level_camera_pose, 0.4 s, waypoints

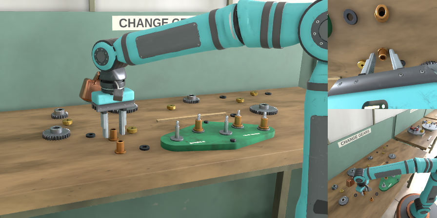R -136 384 982, 0 100 0, -86 0 -51, 40. Base. Camera 408, 1 30 95, 100 -2 0
R466596496500600500414500449040 B500500500

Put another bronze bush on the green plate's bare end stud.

R466596496501600500414501449000
